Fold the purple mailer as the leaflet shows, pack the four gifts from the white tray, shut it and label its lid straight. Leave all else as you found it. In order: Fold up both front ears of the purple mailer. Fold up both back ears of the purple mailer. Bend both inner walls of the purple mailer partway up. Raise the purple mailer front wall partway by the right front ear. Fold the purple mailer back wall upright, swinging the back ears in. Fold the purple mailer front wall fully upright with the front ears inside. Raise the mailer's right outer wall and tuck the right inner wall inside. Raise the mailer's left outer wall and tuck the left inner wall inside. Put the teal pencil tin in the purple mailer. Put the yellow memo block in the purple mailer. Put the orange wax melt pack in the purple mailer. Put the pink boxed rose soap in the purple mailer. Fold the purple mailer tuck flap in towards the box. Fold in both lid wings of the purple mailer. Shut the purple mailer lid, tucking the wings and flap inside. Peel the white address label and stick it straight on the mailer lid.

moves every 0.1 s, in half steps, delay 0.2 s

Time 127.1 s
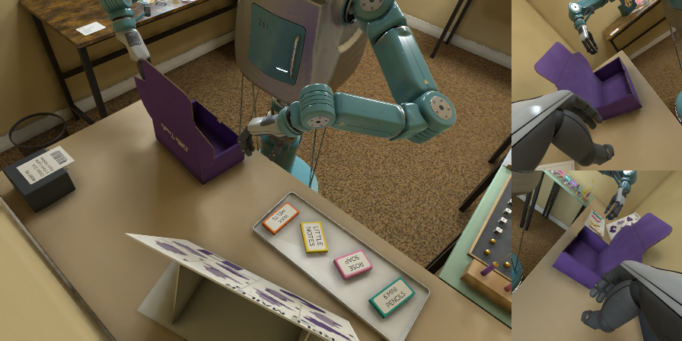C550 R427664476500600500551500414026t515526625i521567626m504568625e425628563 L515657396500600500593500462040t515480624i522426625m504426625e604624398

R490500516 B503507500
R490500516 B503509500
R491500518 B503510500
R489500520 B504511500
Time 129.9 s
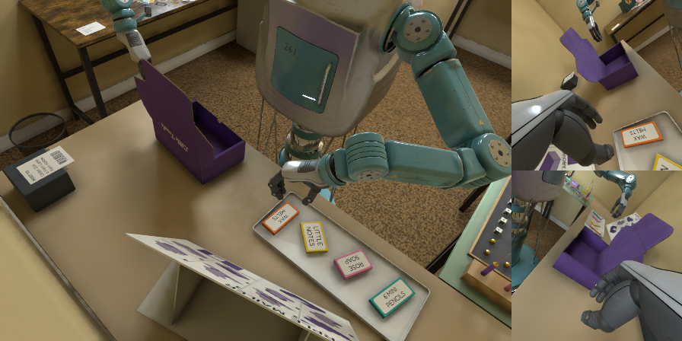C550 R428665475500600500551500414026t515526625i521567626m504568625e446605555 L533657364500600500593500462040t515480624i522426625m504426625e622624366

hold
hold
hold
L535510478500510500500t500502500i500498500m500498500
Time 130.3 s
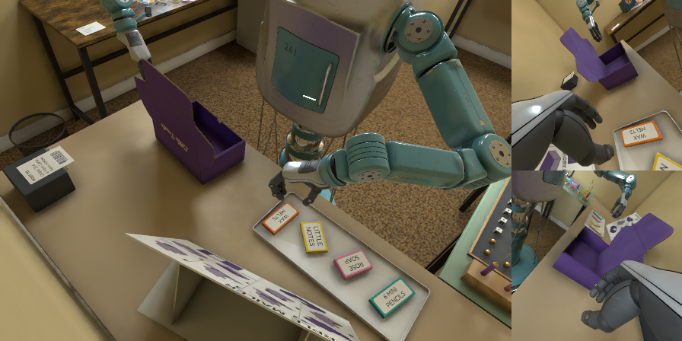C550 R428665475500600500551500414026t515526625i521567626m504568625e447605555 L533657364500600500593500462040t515480624i522426625m504426625e622624366

L568520456500520500500t500508500i500492500m500492500
L584524445500524500500t500513500i499487500m500487500
L582524446500524500500
L582524446500524500500
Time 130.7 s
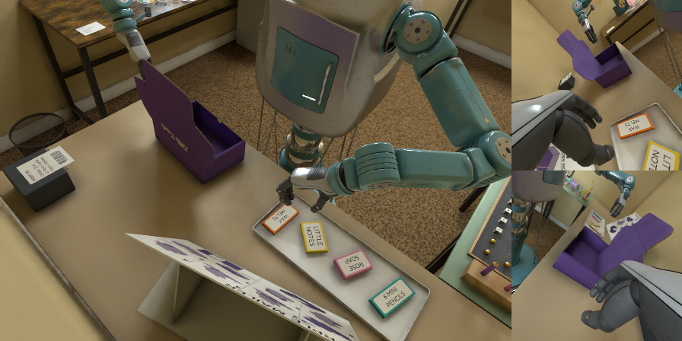C550 R428665475500600500551500414026t515526625i521567626m504568625e447605555 L540659360500600500590500456044t515482624i522423625m504423625e627622367

L582522446500524500500
L582524446500524498500
L582524446500524498500
L580524446500524500500
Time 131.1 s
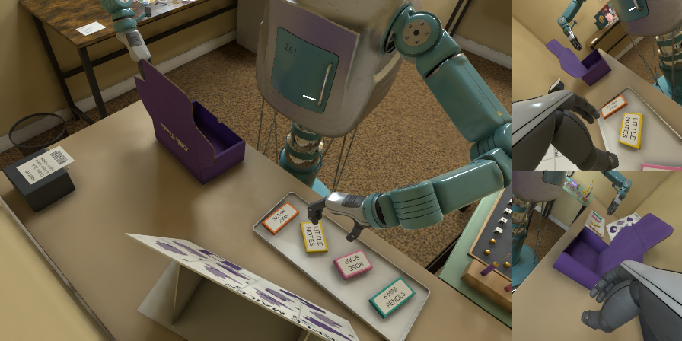C550 R428665475500600500551500414026t515526625i521567626m504568625e447605555 L557664348499600500581501441065t515493624i521413625m504413625e634618370

L580524446498524500500
L580522446498524498500
L582522446500526498500
L582524444500526498500
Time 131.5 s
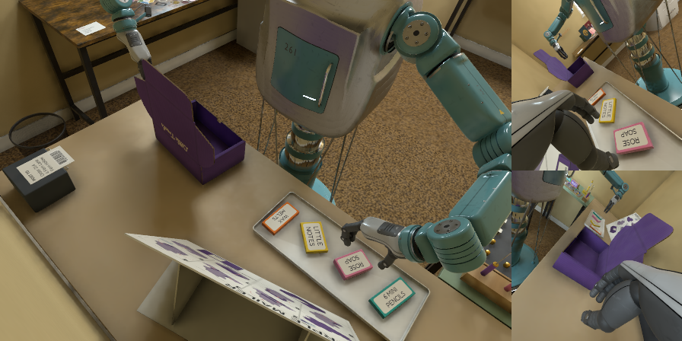C550 R428665475500600500551500414026t515526625i521567626m504568625e447605555 L574669337499600500570501428066t515493624i521413625m504412625e634618370

L575524449498522498500
L547514468498514498500
hold
hold
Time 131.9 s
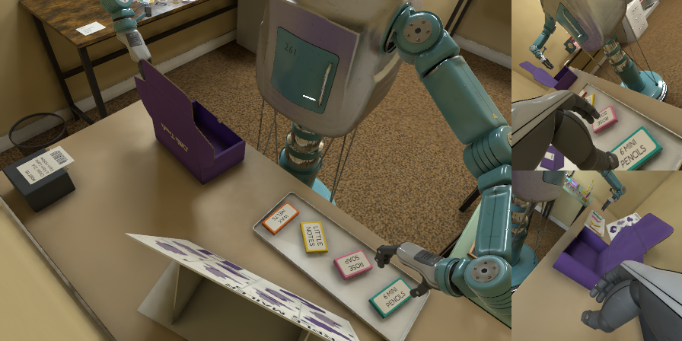C550 R428665475500600500551500414026t515526625i521567626m504568625e447605555 L591674326499600501556501417066t515493624i521413625m504412625e628619367

hold
hold
L500530500t500499500i500502500m500502500
L498558502
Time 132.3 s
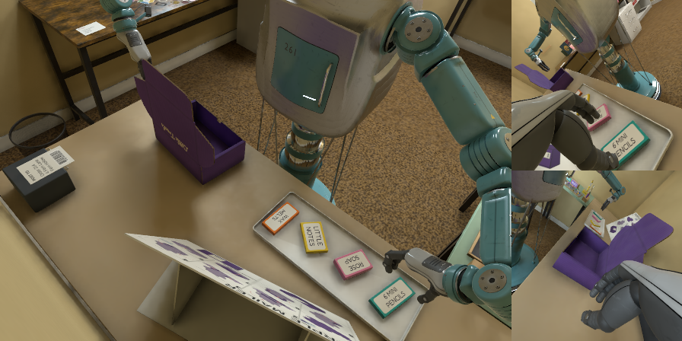C550 R428665475500600500551500414026t515526625i521567626m504568625e447605555 L593674324499600500554500416066t515493624i521413625m504412625e627619366

L496568503
L498558502
L500548502
L500538500
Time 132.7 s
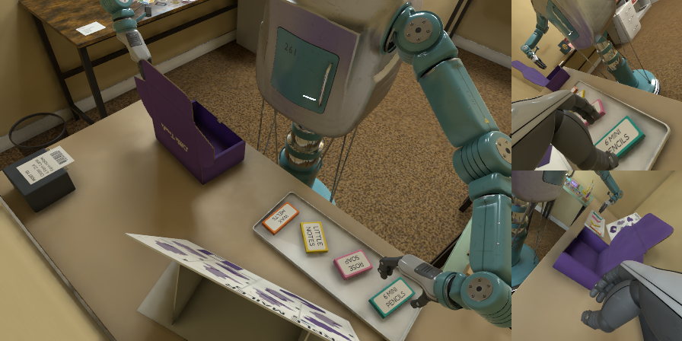C550 R428665475500600500551500414026t515526625i521567626m504568625e447605555 L593684324500600500554500416063t515493624i521414625m504414625e624623366

L498530498
L500522500
L500512500
hold
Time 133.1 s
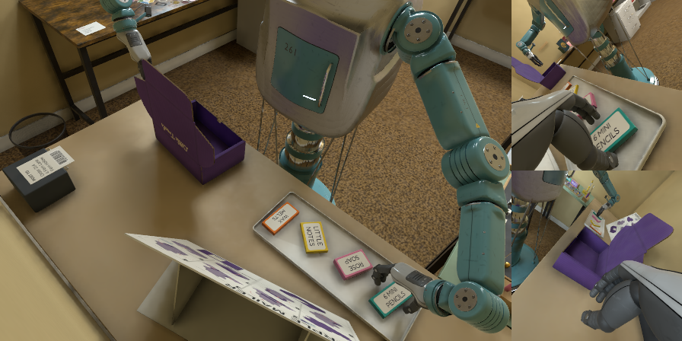C550 R428665475500600500551500414026t515526625i521567626m504568625e447605555 L593692325500600500554500416063t515492624i521414625m504414625e620626366

L500502500500498500500
hold
hold
Lt501494500i500506500m500505500
